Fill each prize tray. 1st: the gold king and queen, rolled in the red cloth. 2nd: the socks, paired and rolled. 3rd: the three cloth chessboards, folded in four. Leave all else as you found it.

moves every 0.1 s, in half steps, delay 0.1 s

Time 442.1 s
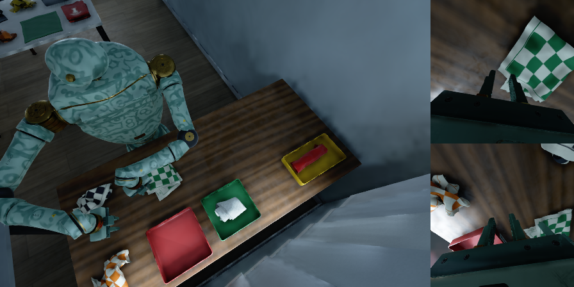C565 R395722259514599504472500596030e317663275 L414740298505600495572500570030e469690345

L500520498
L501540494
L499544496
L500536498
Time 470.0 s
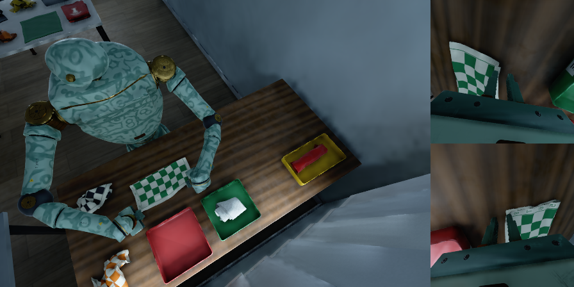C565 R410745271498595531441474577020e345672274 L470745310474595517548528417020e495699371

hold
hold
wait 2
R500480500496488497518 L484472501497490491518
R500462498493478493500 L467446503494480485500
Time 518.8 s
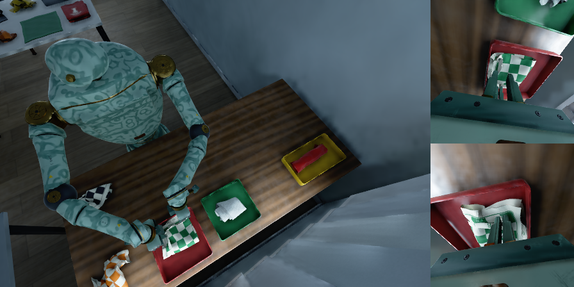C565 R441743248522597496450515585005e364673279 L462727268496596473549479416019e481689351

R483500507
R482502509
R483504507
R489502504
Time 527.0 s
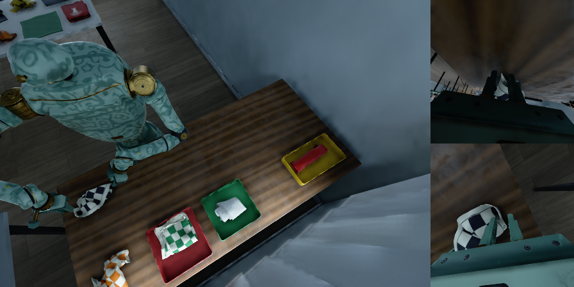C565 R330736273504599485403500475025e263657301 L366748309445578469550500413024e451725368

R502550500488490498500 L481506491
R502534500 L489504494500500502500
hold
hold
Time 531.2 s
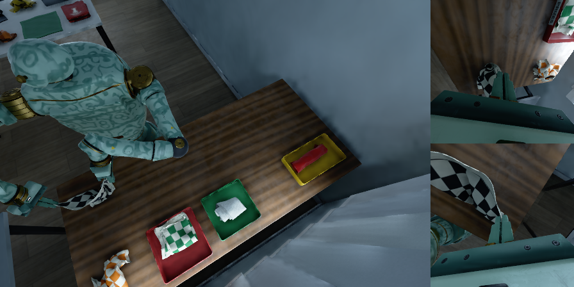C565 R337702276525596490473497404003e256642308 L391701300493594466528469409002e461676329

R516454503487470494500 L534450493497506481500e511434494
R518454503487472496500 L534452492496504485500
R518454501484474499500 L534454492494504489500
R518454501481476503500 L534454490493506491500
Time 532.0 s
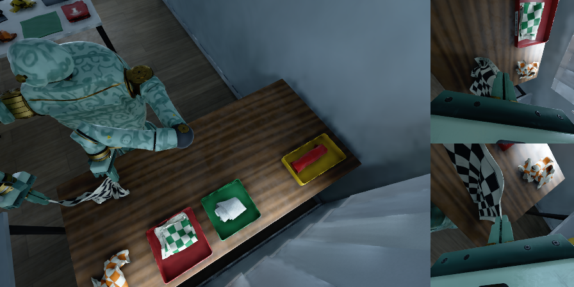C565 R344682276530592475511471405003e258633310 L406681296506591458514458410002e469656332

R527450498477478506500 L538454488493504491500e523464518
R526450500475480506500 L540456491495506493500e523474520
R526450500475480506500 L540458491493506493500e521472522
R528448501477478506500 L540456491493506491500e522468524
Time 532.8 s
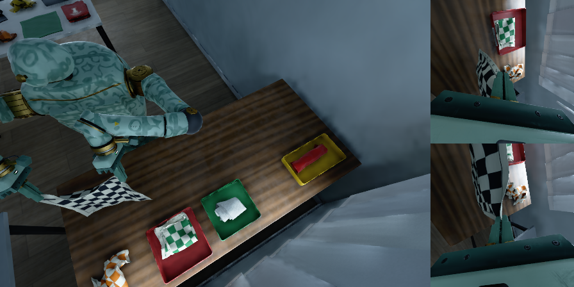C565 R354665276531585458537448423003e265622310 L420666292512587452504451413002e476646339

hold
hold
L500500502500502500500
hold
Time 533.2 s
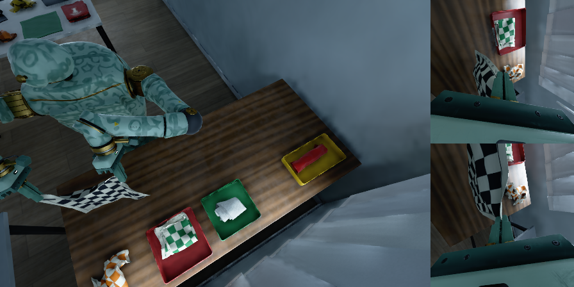C565 R354665276532585458537448423003e265623310 L420666292512587452504451413002e476646339

hold
hold
hold
hold
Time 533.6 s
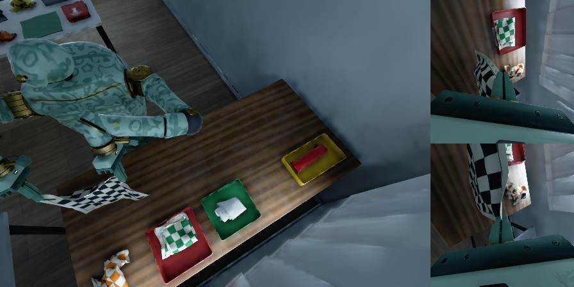C565 R354665276532585458537448423003e265623310 L419666292512587452504451413002e476646339

hold
hold
hold
hold
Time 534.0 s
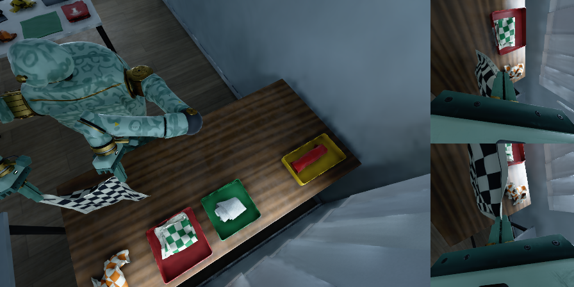C565 R354665276532585458537448423003e265623310 L419666292512587452504451413002e476646339

hold
hold
hold
hold
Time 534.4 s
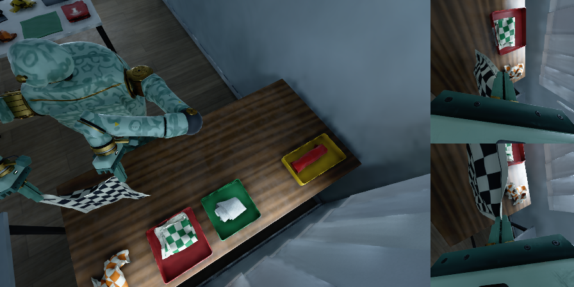C565 R354665276532585458537448423003e265623310 L419666292512587452504451413002e476646339

hold
hold
hold
hold
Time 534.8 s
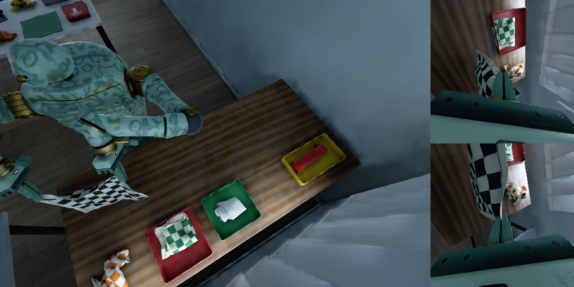C565 R354665276532585458537448423003e265623310 L419666292512587452504451413002e476646339

hold
hold
hold
hold
hold
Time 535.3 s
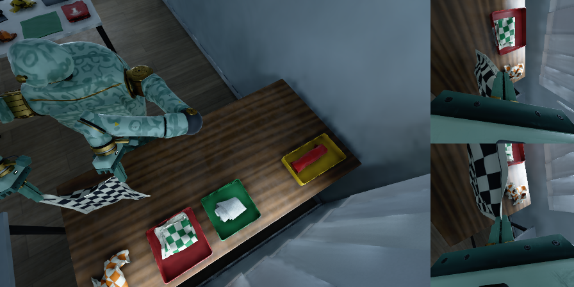C565 R354665276532585458537448423003e265623310 L419666292512587452504451413002e476646339

hold
hold
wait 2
B502504509
B507511525
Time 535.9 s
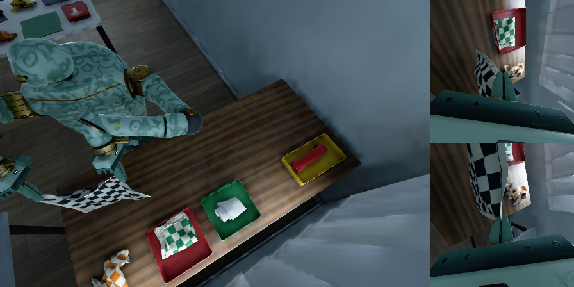C565 R355665276532585458537448423003e266623309 L420666292513587452504451413002e478646340

B511519542
B514525555
B516528562
B515527561
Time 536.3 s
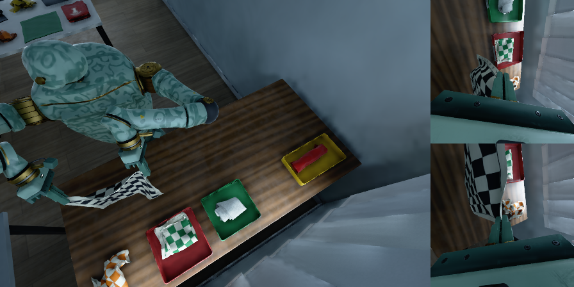C565 R382665274537585463547448429003e284623298 L444666299518587454515451414002e491646351

B513524553
B510518539
B506509521
hold
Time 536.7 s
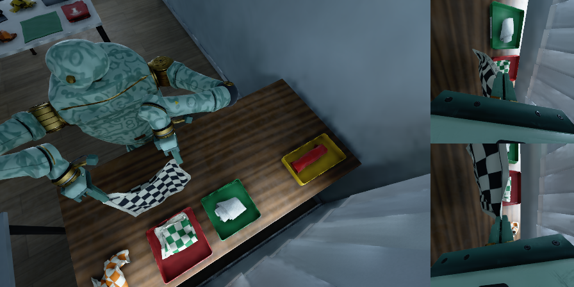C565 R411665276542585468557448436003e315622283 L470667310524587457528451417002e510646371

hold
hold
hold
hold
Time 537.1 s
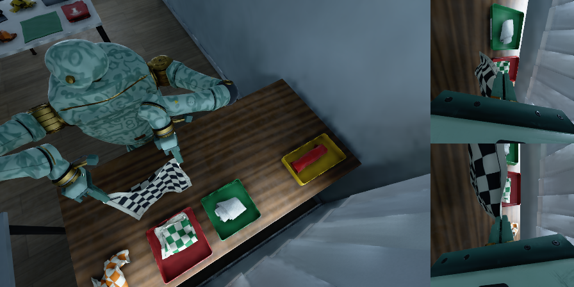C565 R410665276542585468557448436003e315623283 L468666309525587457527451417002e510646370

hold
hold
L500498502
hold
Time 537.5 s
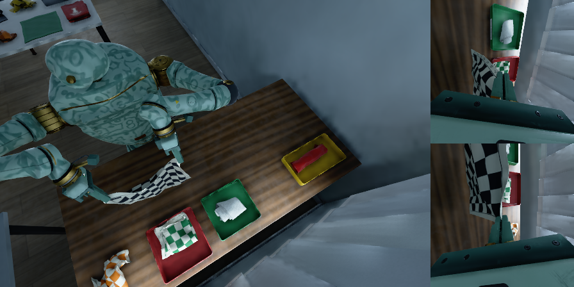C565 R410665276542585468557448436003e315623283 L468666309525587457528451417002e510646370

hold
hold
hold
hold
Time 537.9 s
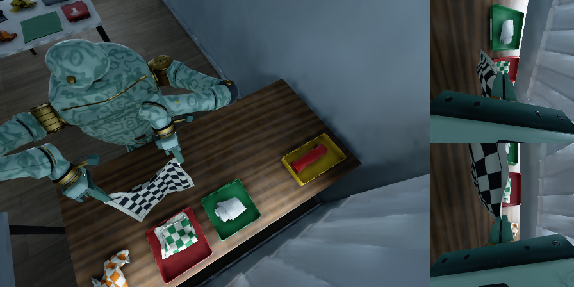C565 R410665276542585468557448436003e315623283 L468666309525587457528451417002e510646371

hold
hold
hold
hold
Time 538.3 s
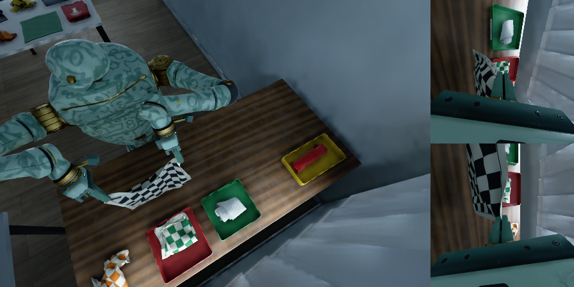C565 R410665276542585468557448436003e315623283 L468666309525587457528451417002e510646371

hold
hold
hold
hold
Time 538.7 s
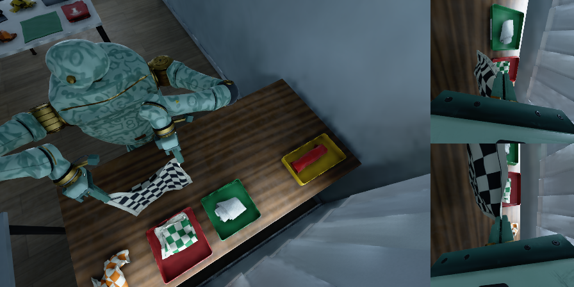C565 R410665276542585468557448436003e315623283 L468666309525587457528451417002e510646371

hold
hold
hold
hold
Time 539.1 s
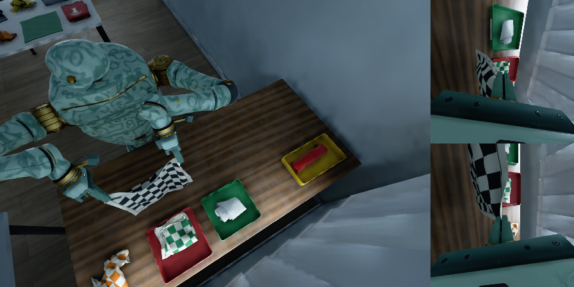C565 R410665276542585468557448436003e315623283 L468666309525587457528451417002e510646371

hold
hold
hold
hold
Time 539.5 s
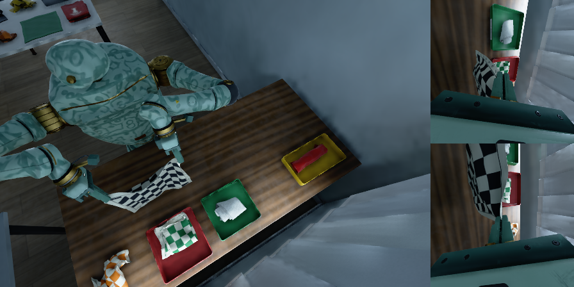C565 R410665276542585468557448436003e315623283 L468666309525587457528451417002e510646371

hold
hold
hold
hold
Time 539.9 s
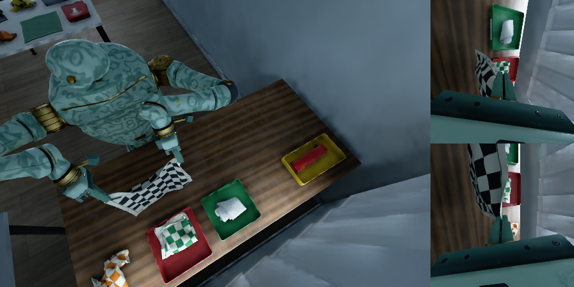C565 R410665276542585468557448436003e315623283 L468666309525587457528451417002e510646371

hold
hold
hold
hold
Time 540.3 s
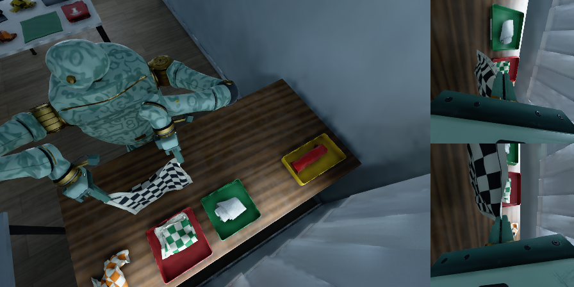C565 R410665276542585468557448436003e315623283 L468666309525587457528451417002e510646371

hold
hold
hold
hold
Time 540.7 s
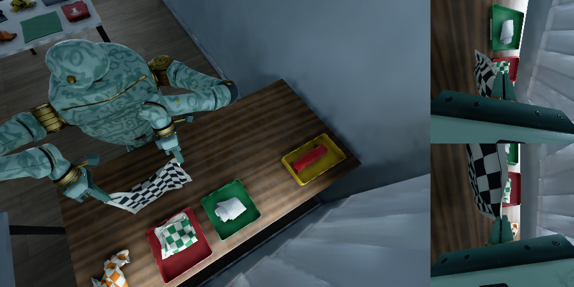C565 R410665276542585468557448436003e315623283 L468666309525587457528451417002e510646371

hold
hold
hold
hold
hold
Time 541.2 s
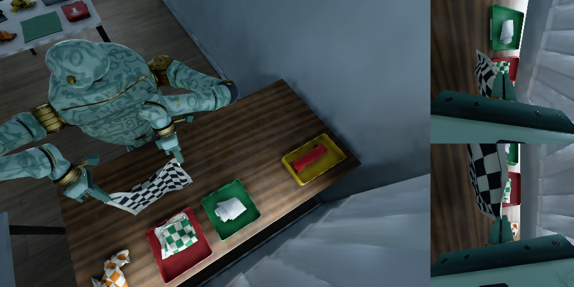C565 R410665276542585468557448436003e315623283 L468666309525587457528451417002e510646371

hold
hold
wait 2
R500500498 L500500498
R503506484 L506506487
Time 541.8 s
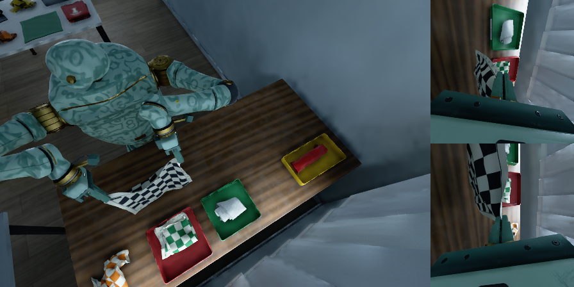C565 R410665276542585468557448436003e315623283 L468666309525587457528451417002e510646371

R505510468 L513510474
R505512460 L516512466
R504514462 L514514468
R498514477502500500500 L505514483502500500500
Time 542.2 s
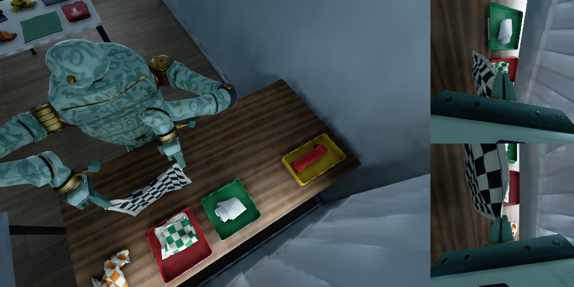C565 R411667269542585469557448436003e316625282 L471669303525587457528451417002e509651368

R490516496504500503500 L496514499504500503500
R484518513507500505500 L487516516507500505500
R482518525509500506500 L484518526509498506500
R479518531511500506500 L481520529511498506500
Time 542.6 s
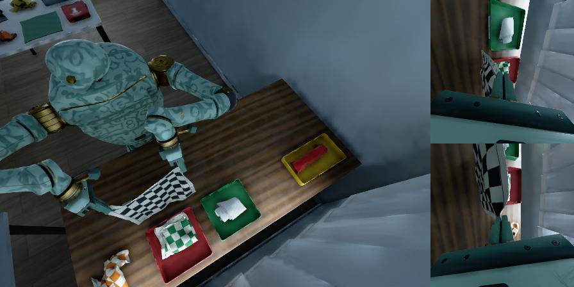C565 R410671268541587471558451434003e315627282 L470672303523589460528454416002e509652367

R479518531513500506500 L479520531511500508500e500498502
R481520529513500508500 L481520531511500508500e503504505
R481520529513502508500 L483520530511498508500e503502505
R483520530511502506500 L483520530513498508500
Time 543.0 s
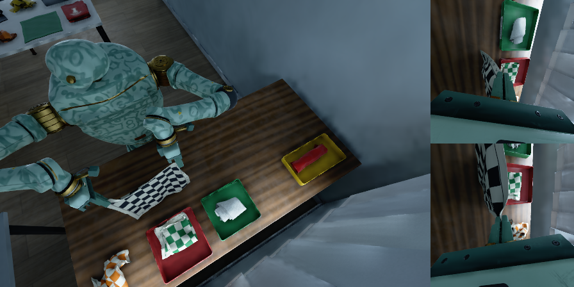C565 R405676275535591480560461430003e313628282 L466677310518593468532464412002e510652369

R483522530511502506500 L483520530513498508500
R483522530513504506500 L483522530511496508500
R483522530513504506500 L483522530511496508500
R485522528513502506500 L483524528511498508500
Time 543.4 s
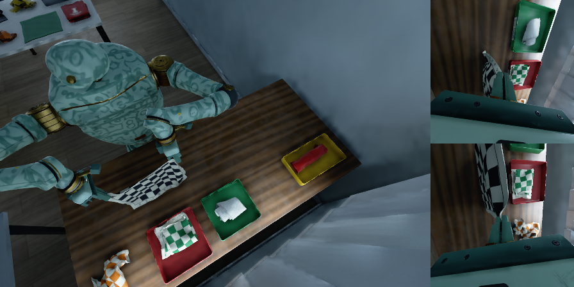C565 R401681281531594487559470425003e311630281 L462682316513596476535473410002e510652370

R485526528513502506500 L484526526511498506500
R485528526513502506500 L486528524511498506500
R486528524511502506500 L486528524511498508500
R486528524511502508500 L486528524511498508500
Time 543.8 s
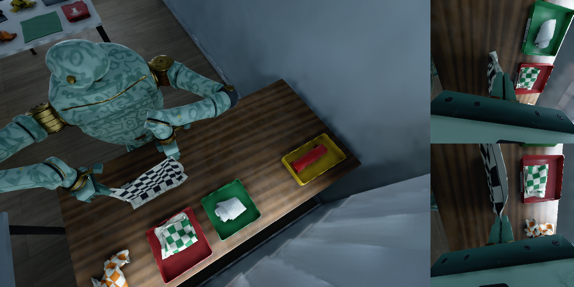C565 R398686286527596495559479422003e311632281 L459687321510598483538481409002e511653370

R485528526513502508500 L485528526513498506500
R485528526513502506500e498506498 L485528526513498506500e500520500
R486528524511502506500 L486528524511498508500e500526502
R486528524511502506500 L486528524511498508500e502522502
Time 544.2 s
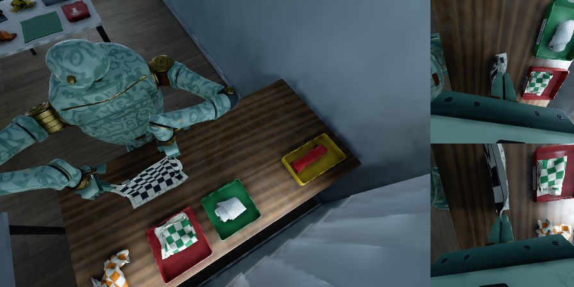C565 R395693292522598504559490420003e311634280 L456694327504600493540492409002e511658371

R486530524511502506500 L488530522511498506500e502520502
R486530522511502506500 L488530520511498506500e500522502
R486530522511502508500 L488530522511498506500
R488530524511502508500 L488532524511498506500
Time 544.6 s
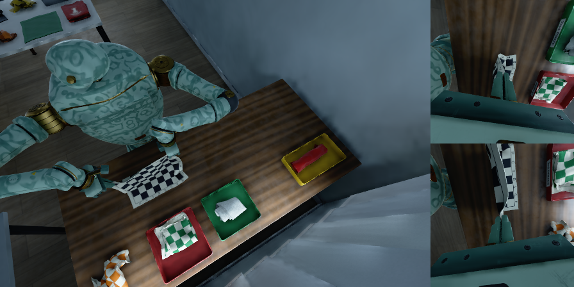C565 R392699296517598512558500418003e311638279 L453701332499600502541502409002e511663372

R488530522511502506500 L488532522509498506500
R486532522511502506500 L486530520509498506500
R486532522511502506500 L486530520511498506500
R488530522511502506500 L486532522511498506500
